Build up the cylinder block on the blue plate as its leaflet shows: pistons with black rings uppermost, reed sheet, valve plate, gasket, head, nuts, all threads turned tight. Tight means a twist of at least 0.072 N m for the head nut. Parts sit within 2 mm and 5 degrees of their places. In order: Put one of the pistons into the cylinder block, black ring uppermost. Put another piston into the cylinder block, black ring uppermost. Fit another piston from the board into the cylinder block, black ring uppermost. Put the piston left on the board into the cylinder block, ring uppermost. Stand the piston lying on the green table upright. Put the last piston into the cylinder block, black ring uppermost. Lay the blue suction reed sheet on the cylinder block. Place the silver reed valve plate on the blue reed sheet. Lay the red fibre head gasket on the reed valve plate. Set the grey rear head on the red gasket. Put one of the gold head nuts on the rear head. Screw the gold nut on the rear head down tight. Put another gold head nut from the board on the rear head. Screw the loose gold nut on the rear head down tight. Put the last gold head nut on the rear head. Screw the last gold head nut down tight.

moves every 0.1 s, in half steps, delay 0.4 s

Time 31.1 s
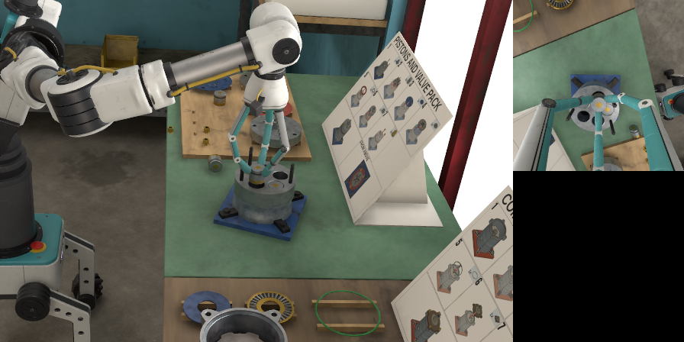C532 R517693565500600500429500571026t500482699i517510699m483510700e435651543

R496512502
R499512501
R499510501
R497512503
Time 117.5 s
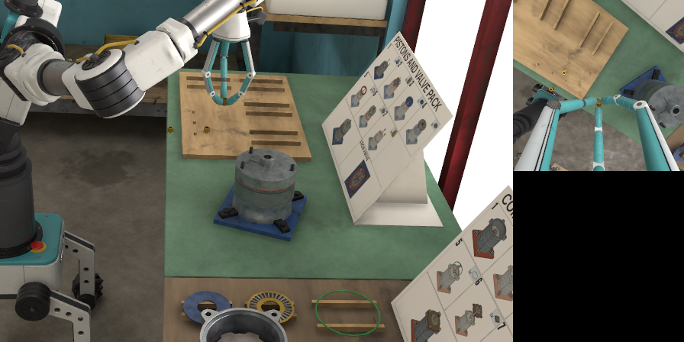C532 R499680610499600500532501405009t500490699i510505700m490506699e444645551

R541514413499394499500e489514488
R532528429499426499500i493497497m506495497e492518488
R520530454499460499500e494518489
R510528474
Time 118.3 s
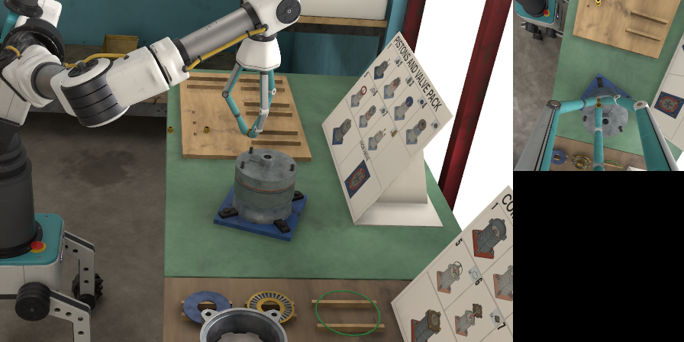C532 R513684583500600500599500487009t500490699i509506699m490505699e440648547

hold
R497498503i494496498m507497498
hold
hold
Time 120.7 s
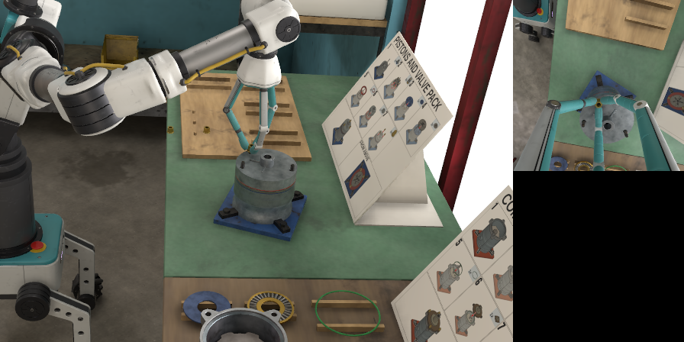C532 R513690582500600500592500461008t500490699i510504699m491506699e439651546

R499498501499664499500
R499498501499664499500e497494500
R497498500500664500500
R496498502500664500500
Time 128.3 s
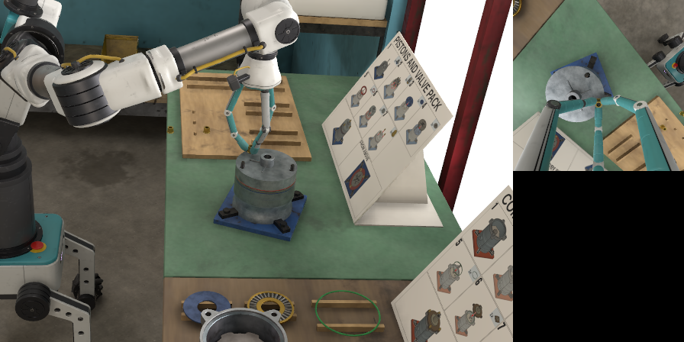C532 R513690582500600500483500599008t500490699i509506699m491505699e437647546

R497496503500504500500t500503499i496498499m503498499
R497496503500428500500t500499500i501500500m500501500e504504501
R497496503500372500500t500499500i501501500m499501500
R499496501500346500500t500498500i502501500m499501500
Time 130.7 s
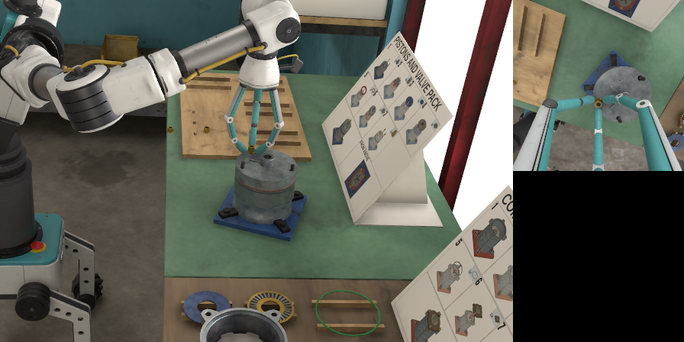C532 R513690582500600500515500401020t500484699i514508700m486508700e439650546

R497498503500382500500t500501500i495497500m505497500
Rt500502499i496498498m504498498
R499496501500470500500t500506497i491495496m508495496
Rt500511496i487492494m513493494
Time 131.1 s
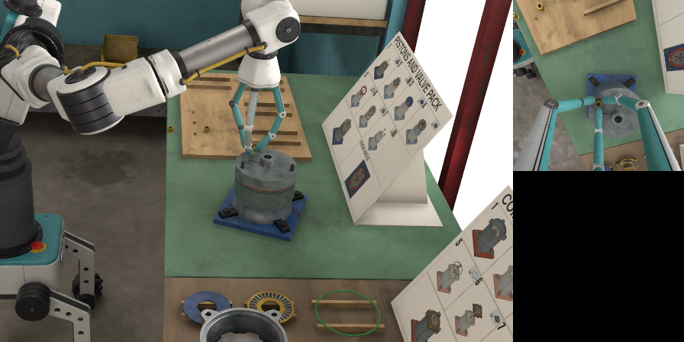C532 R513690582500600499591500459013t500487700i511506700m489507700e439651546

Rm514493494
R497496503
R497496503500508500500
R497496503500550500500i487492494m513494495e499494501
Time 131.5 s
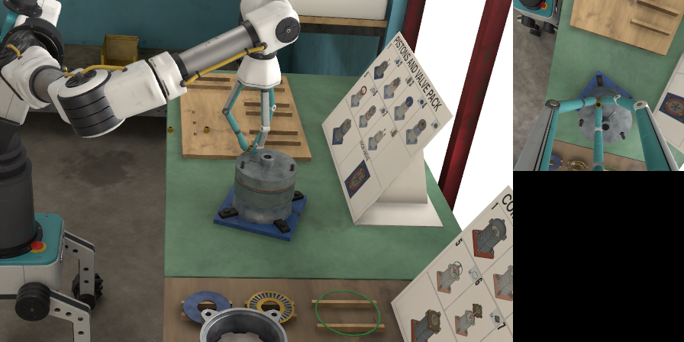C532 R513691582500600500599500488009t500489699i509506699m490505699e439652545

R497496503500596500500
R497496503500636500500
R497496503500654500500
R497496503500660500500e497496500
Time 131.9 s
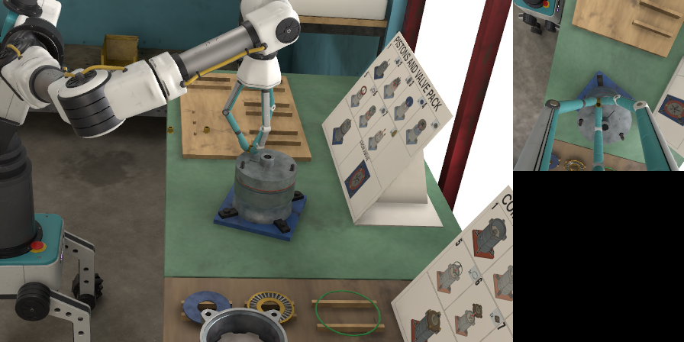C532 R513691582500600500599500486008t500489699i509505699m491505699e439651545

R497496503500662500500
R497496503500664500500
R499496501500664500500
R499496501500664500500e497496500
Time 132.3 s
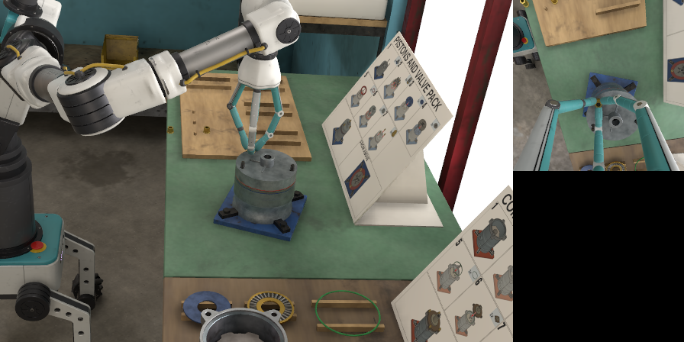C532 R513691582500600500568500427008t500489699i509505699m491506699e439651546

R496496502499664499500
R496496502499664499500i486494495m512492495
R497496503500664500500
R497496503500664500500e497496500
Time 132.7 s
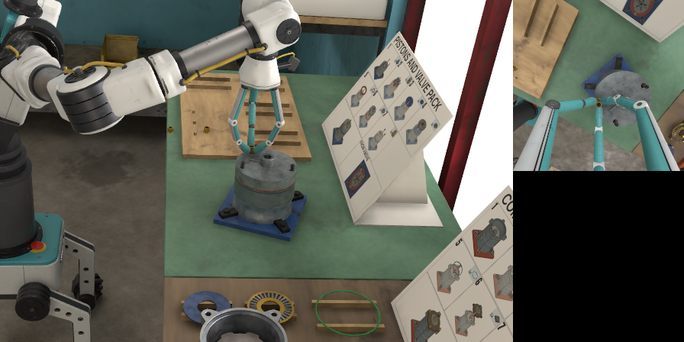C532 R513691582499600501476500403008t500490699i509505699m491506699e438650546

R497496503500664500500
R497496503500664500500
R496496502500664500500e497494500
R496496502500664500500
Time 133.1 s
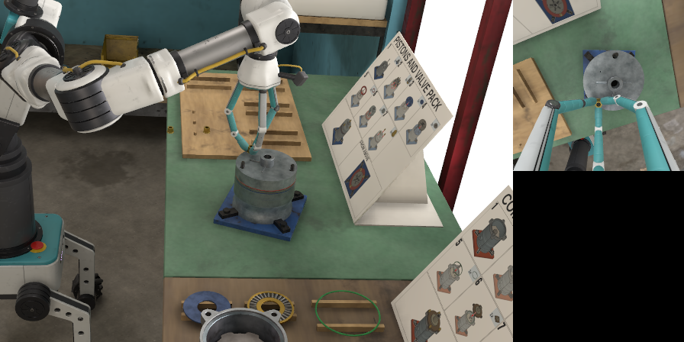C532 R513691582500600501410500456008t500490699i509506699m491505699e438649545

R497496503500664500500
R497496503500664500500
R497496503500664500500e500492503
R497496503500664500500
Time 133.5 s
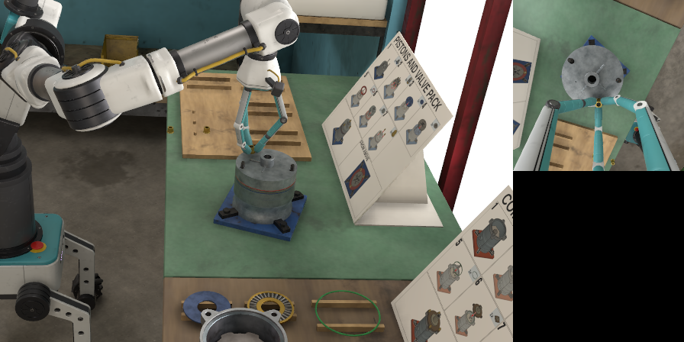C532 R513691582500600501405500531008t500490699i509506699m491505699e437648545

R497496503500664500500
R497496503500664500500i487492494m513494495
R497496503500658500500e500494503
R497496503500628500500
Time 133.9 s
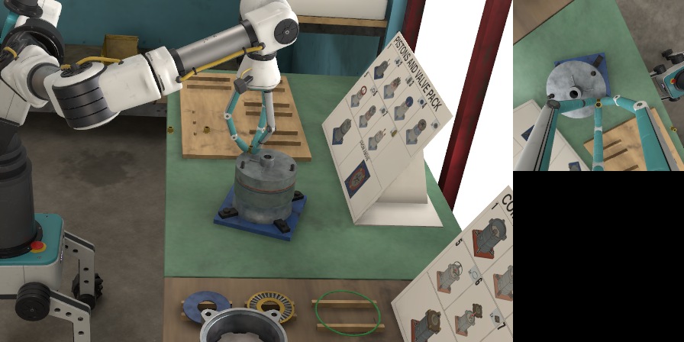C532 R513691582501600500474500597008t500490699i509506699m491505699e436647545

R497496503500584500500t500507497i490495496m510495496
R499496501500502500500t500502499i497498499m503498499
R499496501500428500500t500499500i501500500m499500500
R497496500500372500500t500499500i501501500m499501500e503504500
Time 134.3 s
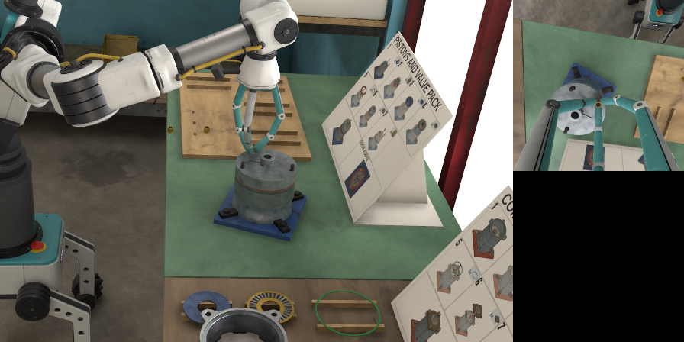C532 R513691582500600500547500588008t500489699i509505699m491505699e436646546

R496496502500346500500t500499500i502501500m499502500
R496496502500336500500t500498500i502501500m498502500
R497498503500334500500t500498500
R499498501500334500500
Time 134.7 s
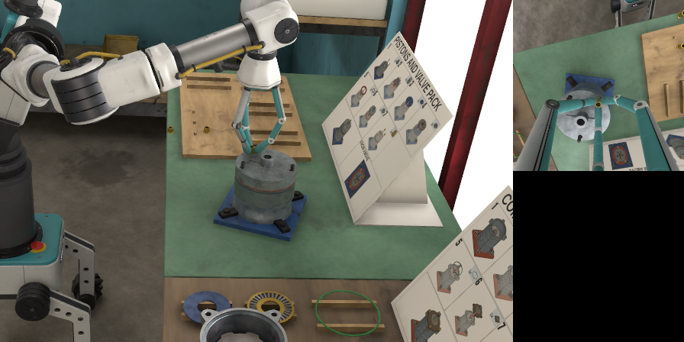C532 R513691583500600500548500588011t500488699i510506699m489505699e436646546

R499498501500334500500i502501500m499501500e507508501
R499496501500332500500t500499500
R496496502500332500500
R497498503500332500500t500499501m499500500e503506500
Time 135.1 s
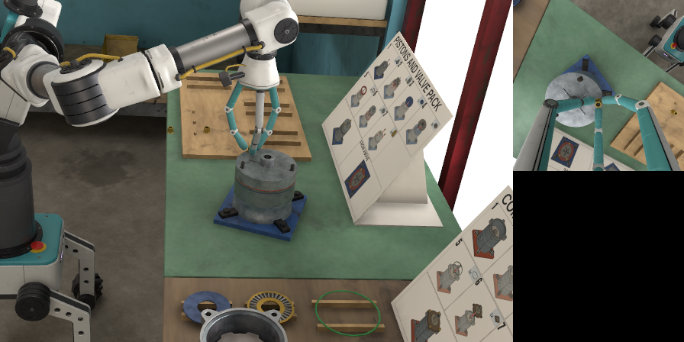C532 R513691583500600500465500594016t500485699i512507699m487507699e437648546

R499498501500332500500
R499496501501332499500
R497496503501332499500
R496498502501332499500e501506499
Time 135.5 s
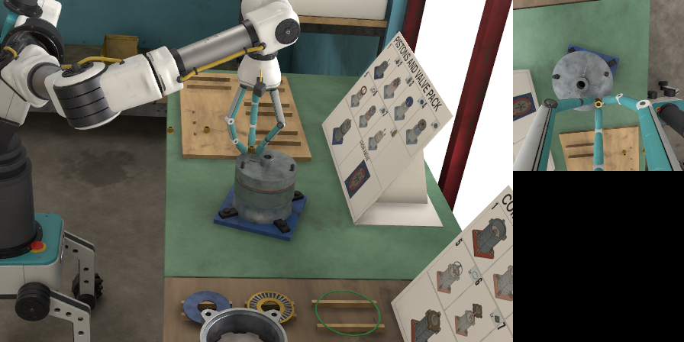C532 R513691583500600500402499520019t500484699i514508700m486508699e438649546

R496498502500332500500
R497496503500332500500
R497496503500334500500
R499498501500334500500e503506500
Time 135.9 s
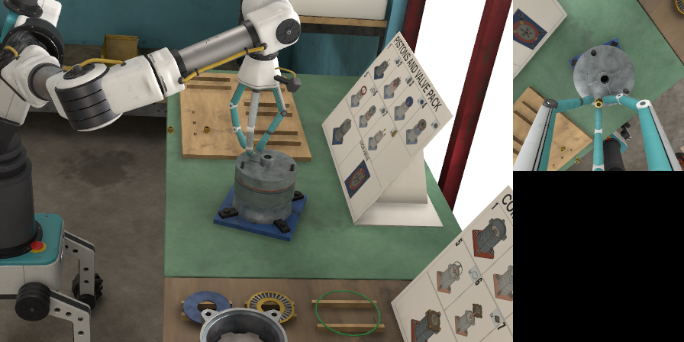C532 R513691583500600501417500444020t500484700i514508700m486508699e438650546

R497498500500332500500
R497496500500332500500
R497496503500332500500t500504500i498498500m502499500
R497498503500332500500t500506500i496497500m504498500e501508499
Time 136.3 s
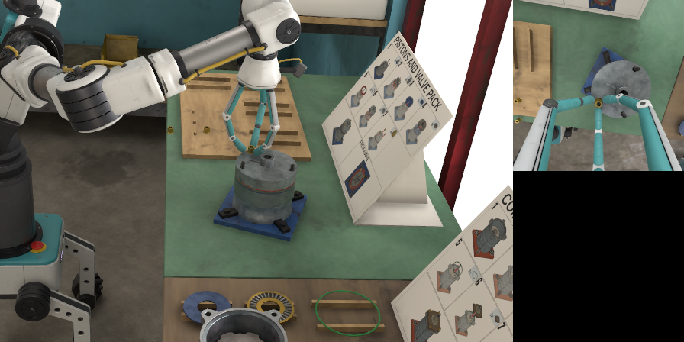C532 R513691583499600500503500400020t500484700i514508700m486508699e439650546

R497498503500340500500t500506500m504498500
R497496503500382500500t500501500i495498500m504498500
R499496501t500503499i497499499m502499499
Rt500507497i493496497m507496497
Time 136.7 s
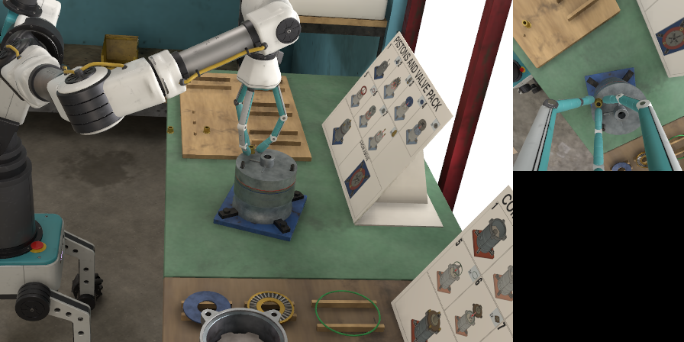C532 R513691582500600499573500432017t500486700i513507700m487507699e439651546

R499496501500490500500t500511496i489493495m512493495
Rt500512495i487492494m513493494
Rm513493495
Rt500511496i488492495
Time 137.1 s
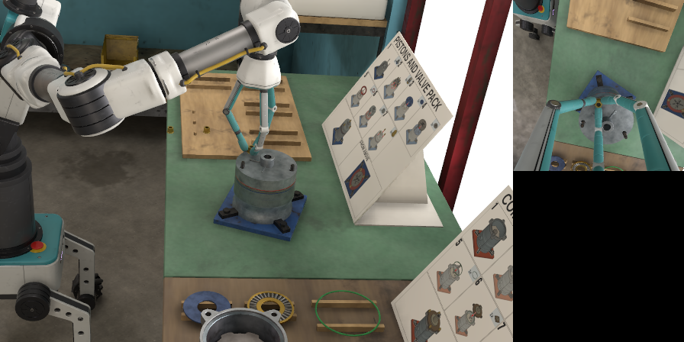C532 R513691583500600499599500486011t500489700i510506700m489506699e439651546

R497496503500508500500
R497496503500550500500
R499496501500596500500e501500501
R499496501500634500500
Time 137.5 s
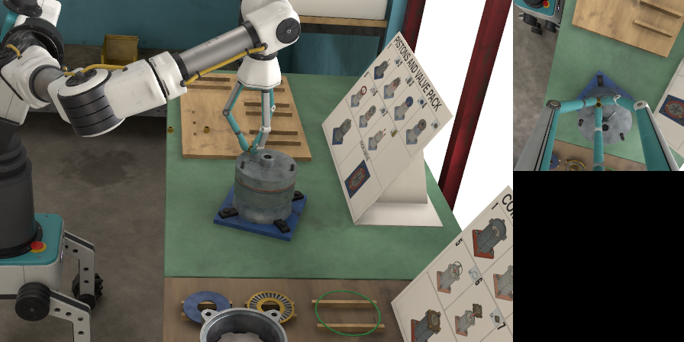C532 R513691582500600500599500488008t500490699i509505699m491505699e439651546

R499496501500652500500e497496500
R497496503499660499500
R497496503499662499500
R497496503499664499500e497496500
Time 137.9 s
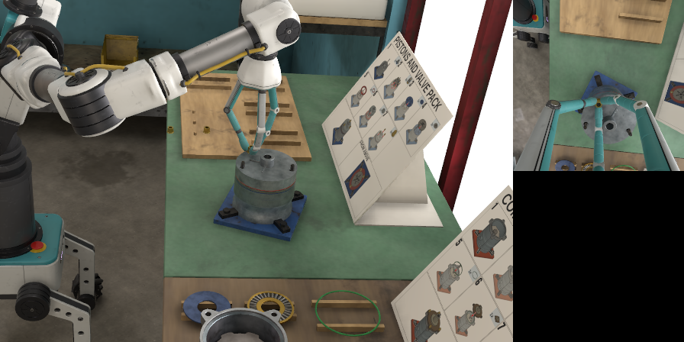C532 R513691582499600500582500443008t500490699i509505699m491506699e439651546

R497496500500664500500m511492495
R497496500500664500500
R497496500500664500500e496496499
R496496502500664500500
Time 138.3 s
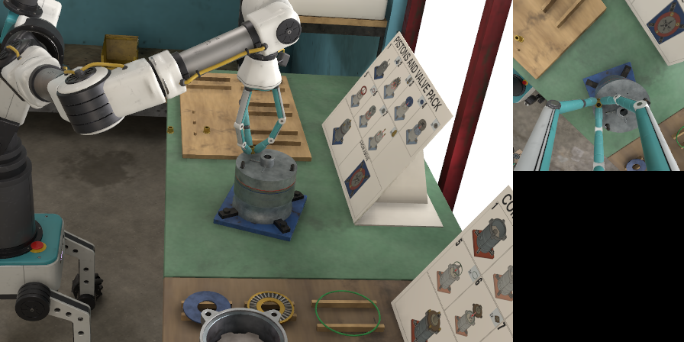C532 R513691583499600500520500402008t500490699i509505699m491506699e439650546

R496496502499664499500
R497496503499662499500
R497496503500662500500e497496500
R497496503500664500500
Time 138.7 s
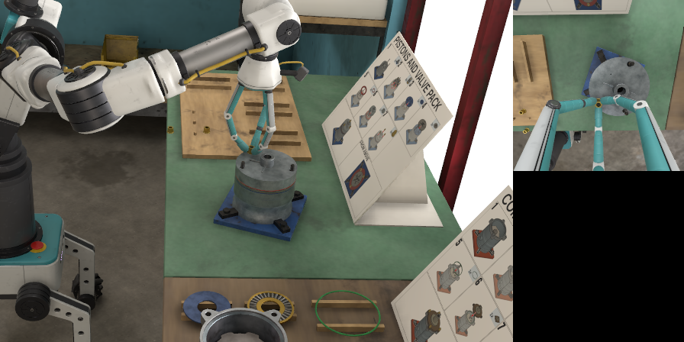C532 R513691582499600500438500422008t500490699i509505699m491505699e438649546

R496496502500664500500
R496496502500664500500e499492501
R497496503500664500500
R497496503500664500500
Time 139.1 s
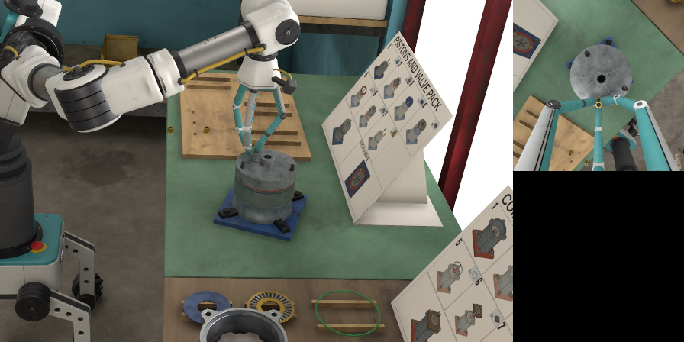C532 R513691582500600501400500509008t500490699i509505699m491505699e437649545

R497496503500664500500
R497496503500662500500e499494501
R497496503500662500500
R497496503500664500500
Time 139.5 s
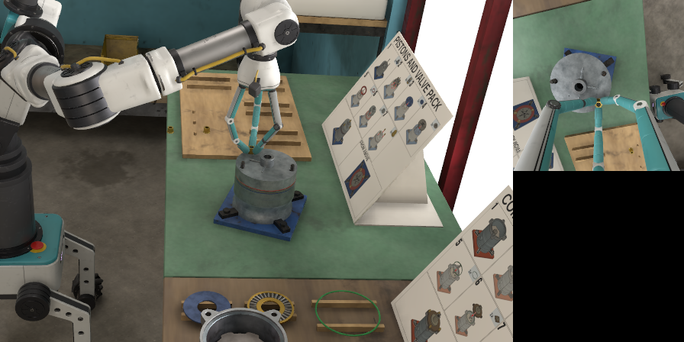C532 R513691582500600500443500582008t500490699i509505699m491505699e437648545

R497496503500658500500
R497496503500628500500t500510497m511491495
R497496503500584500500t500508498i490494496m508493497e500494503
R497496503500504500500t500503499i497498499m503498499
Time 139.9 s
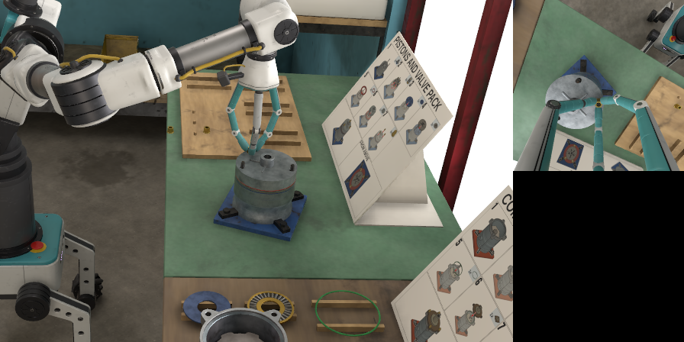C532 R513691582501600500527500596008t500490699i509505699m491505699e436647545

R497496503500428500500t500500499i501500500m500501500
R499496501500372500500t500499500i502501500m499501500
R497496500500346500500t500499500i502501500m499502500e506508500
R497496500500338500500t500498500i502501500m499502500
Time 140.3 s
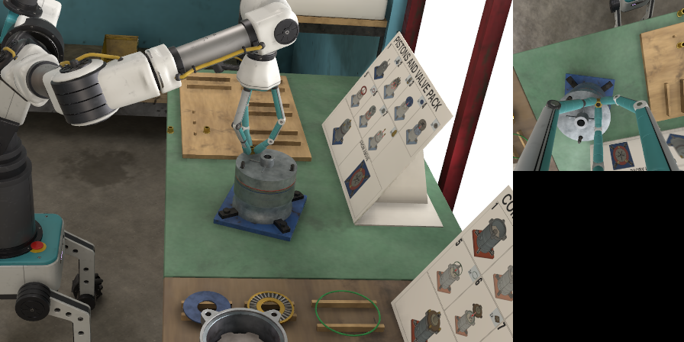C532 R513691583500600500560500580010t500489699i510505699m490505699e436646546

R497498503500334500500i502501500m498502500
R497498503500334500500t500498500
R499498501500332500500e507508501
R499496501500334500500
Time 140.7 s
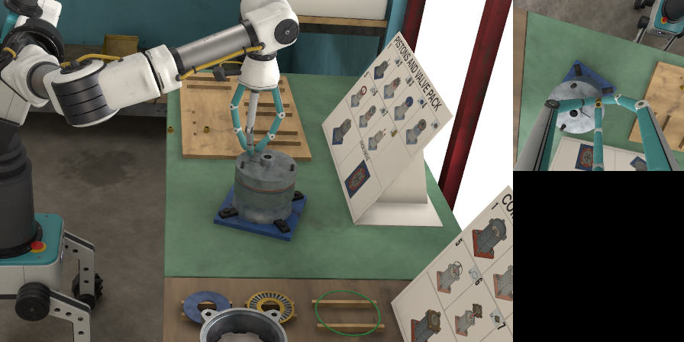C532 R513691582500600500496500600015t500487699i512507699m488507699e436647546

R497496500500332500500t500499500i501501500
R497496503500332500500e503508500
R497498503501332499500t500499500m499500500
R497498503501334499500
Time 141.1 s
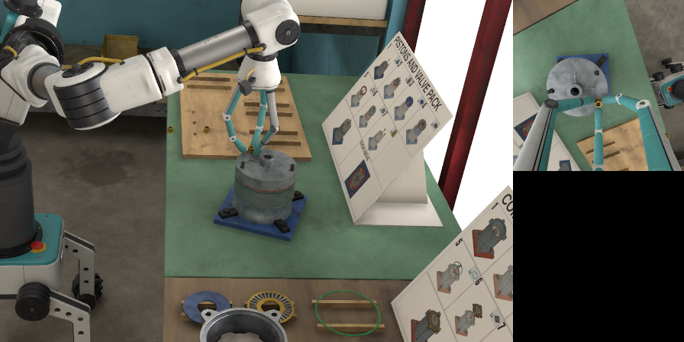C532 R513691582500600501420499560018t500485699i513507699m487508699e437648546

R496496502501334499500e503504500
R497496500500334500500
R497496500500332500500
R499498501500332500500
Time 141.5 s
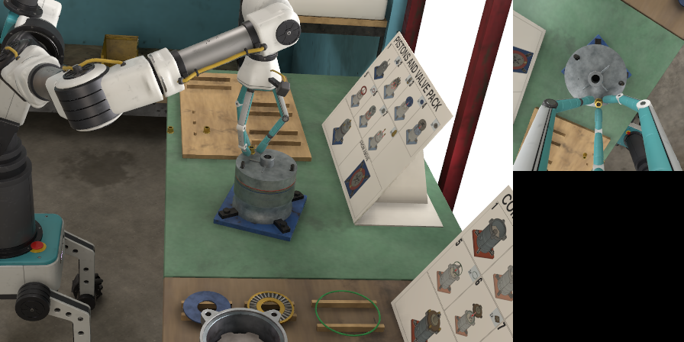C532 R513691583500600501403500474020t500484699i514508699m486508699e438649546

R499498501500332500500e503506500
R497498503500332500500
R497496503501334499500
R497496503500334500500
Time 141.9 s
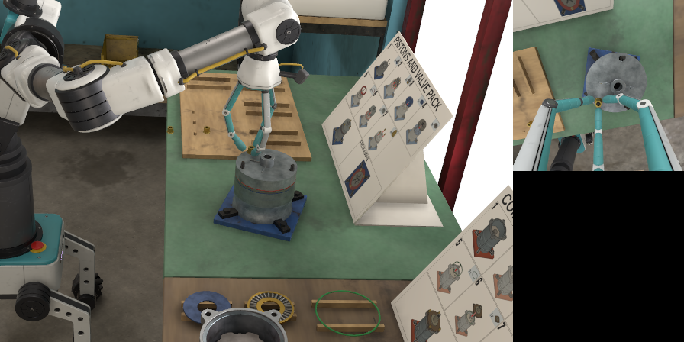C532 R513691582499600500460500408020t500484699i514508699m486508699e438650546

R499498501500334500500t500503500i498499500m502499500e503508500
R496498502500332500500t500505500i496498500m504498500
R497496503500340500500i496498500m504498500
R496496502500382500500t500505500i496498500m504498500
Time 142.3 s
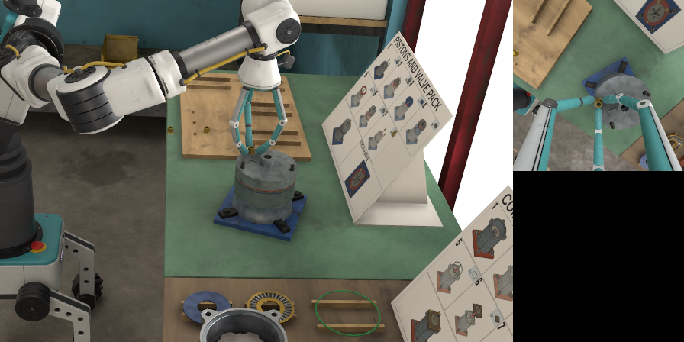C532 R513691582500600500556500417020t500484699i514508699m486508699e439651546

Rt500499500i496497500m504498500
R499498501500470500500t500499500i500499500m501500500
Rt500505498i495496498m505497498
Rt500510497i490494495m510494495
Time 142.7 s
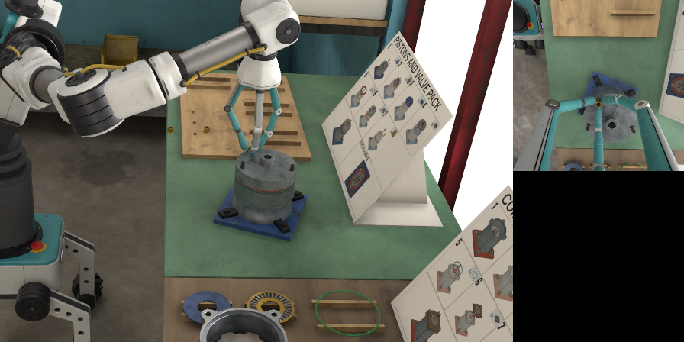C532 R513691582500600500597500475012t500488700i511507700m489506700e439652545

R497496503i489494496m511494496
R497496503500508500500t500509497i489494496
R497496503500546500500e499492501
R497496503500592500500m511494496
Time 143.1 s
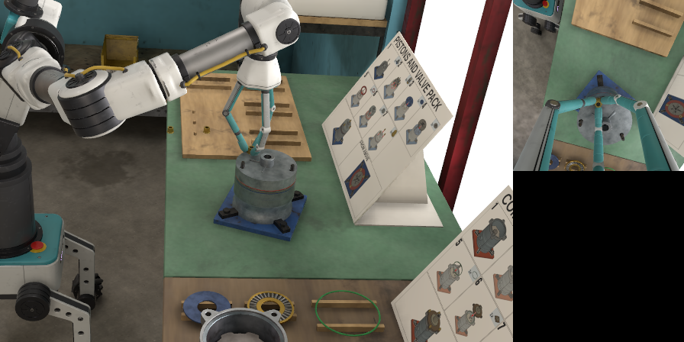C532 R513691582500600500599500488009t500489699i509505699m491505699e439652545

R497496503500628500500i489494495
R497496503500644500500t500509497m511493495
R499496501500650500500t500510497i488493495m512493495e501500501
R497496503499654499500t500511496i487492494m513492494
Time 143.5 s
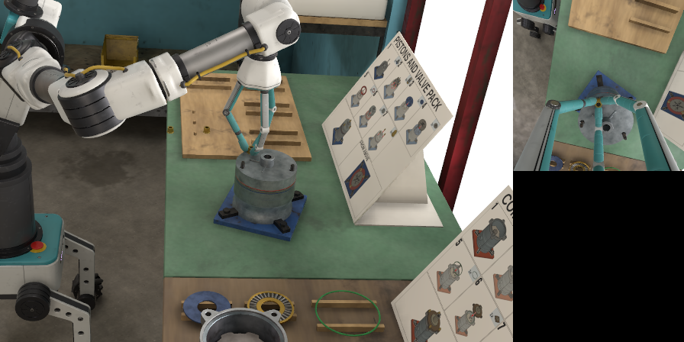C532 R513691582500600500595500470009t500489699i509505699m491505699e439651546

R497496503499654499500e497496500
R497496503499654499500
R497496500500654500500
R497496500500656500500e496496499
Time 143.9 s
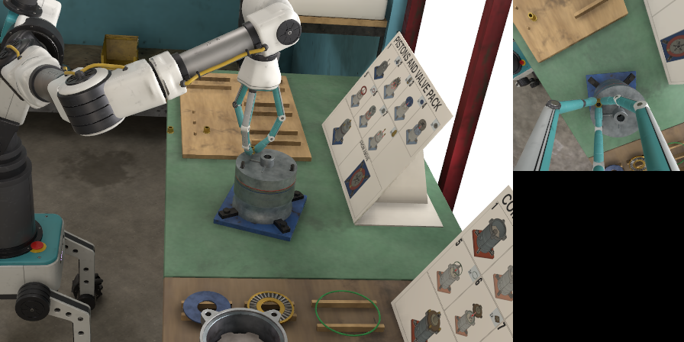C532 R513691582499600500546500411008t500490699i509505699m491505699e439651546

R497496500500656500500
R497496503500656500500
R497496503499654499500i486494495
R497496503500654500500e497496500
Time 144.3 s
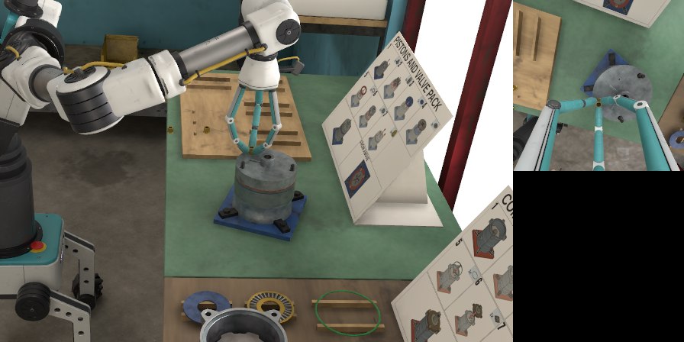C532 R513691582499600500456500410008t500490699i509505699m491505699e438650546

R496496502499654499500
R496496502500654500500
R496496502500654500500
R496496502500654500500e499492501
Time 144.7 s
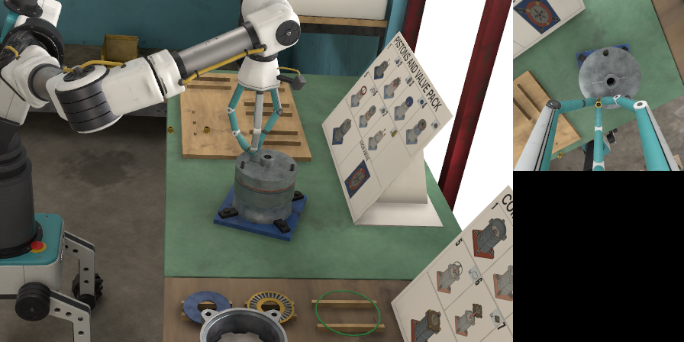C532 R513691583500600501404500472008t500490699i509506699m491505699e438649545

R497496503500656500500
R497496503500656500500
R497496503500656500500
R497496503500654500500
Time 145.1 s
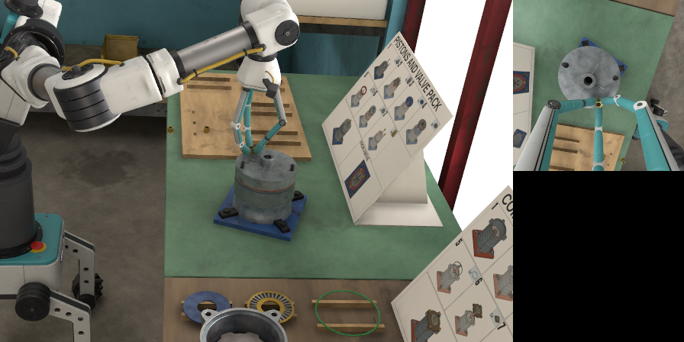C532 R513691582500600501414500551008t500490699i509506699m491505699e437649545

R497496503500654500500e500494503
R497496503500648500500
R497496503500622500500
R497496503500582500500t500508497i490494496m510494496
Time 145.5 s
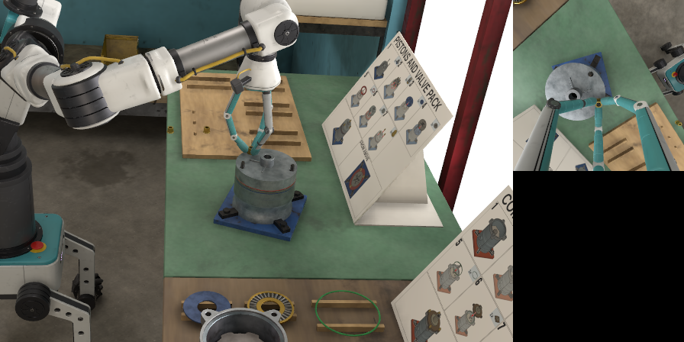C532 R513691582501600500471500596008t500490699i509506699m491505699e437648545

R497496503500508500500t500503499i496498499m503498499
R497496503500438500500t500499500i500501500m499500500e504502501
R497496503500386500500t500499500i500502500m498500500
R497496503500362500500t500499500i501502500m498501500
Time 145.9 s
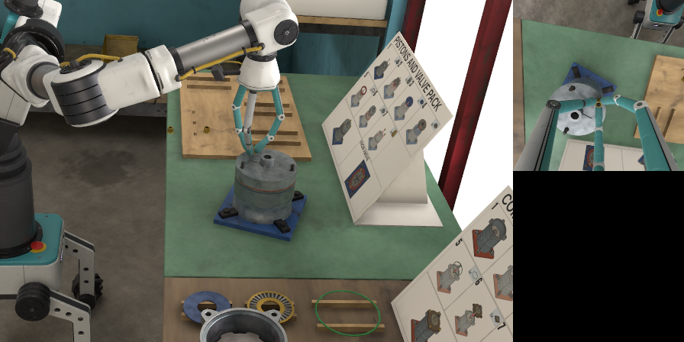C532 R513691582501600500541500591009t500489699i510505699m492506699e436647545

R497498503500354500500t500498500i502501500m498501500
R497498503500352500500t500497500i503502500m497502500e503506500
R497498503500350500500m498501500
R496496502500350500500
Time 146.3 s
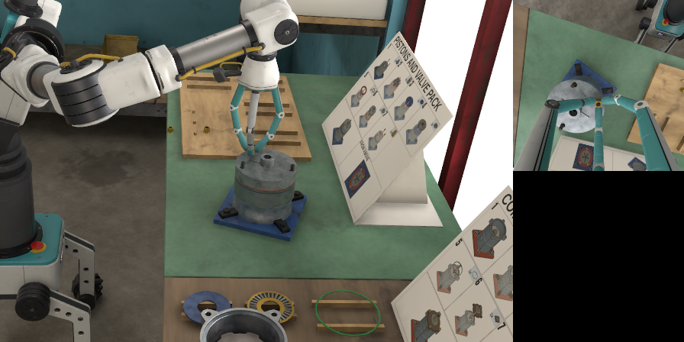C532 R513691583500600500486500599013t500487699i511507700m489507699e436647545

R496496502500350500500t500499500i501500500m499500500
R497496500500350500500e506510500
R497498500500350500500
R497496500501356499500
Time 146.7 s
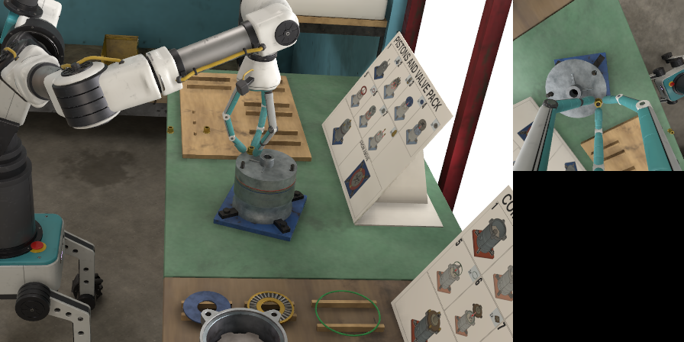C532 R513691583500600501426500567019t500484699i514509700m487508699e437648546

R497498500501388499500e501506499
R499498501500424500500
R497496503499460499500
R497496503
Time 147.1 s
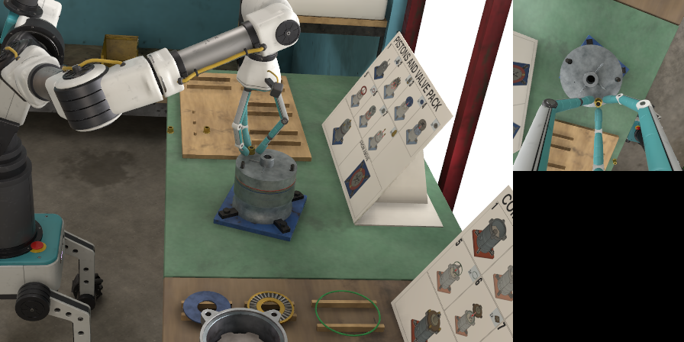C532 R513691583500600501401500484020t500484699i514508700m486508699e438649545

hold
hold
hold
hold
